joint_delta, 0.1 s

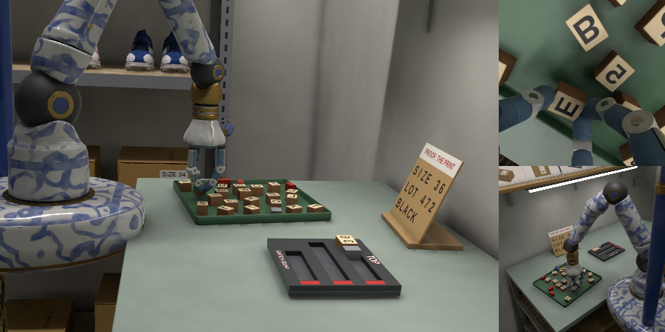R joints -33 21 3 126 -2 34 109, 352 213 41, -1 0 -100, 31 -95 0, 19, tips 0 -35 147, 7 5 147, -7 5 147. Torso joints 536. Base. Camera 259 -1115 372, 14 97 -21, 99 -14 5

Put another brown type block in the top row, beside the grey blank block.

R524459498490500551459485t500507499i499496499m502495498 B500500500
